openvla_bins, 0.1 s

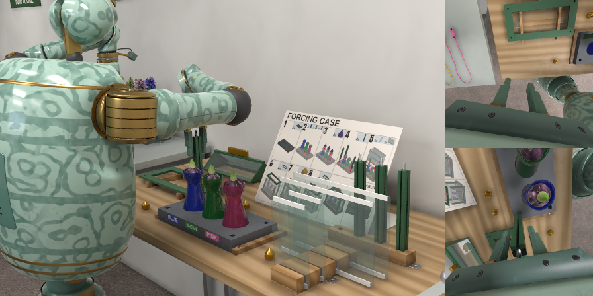R -76 6 1693, 5 97 24, -78 19 -60, 38. L -357 -158 1861, 5 97 24, 36 21 -91, 34. Base. Camera 600, -5 -97 -24

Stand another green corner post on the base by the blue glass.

127 120 126 128 128 128 87 128 128 128 128 128 128 78 128 128 128
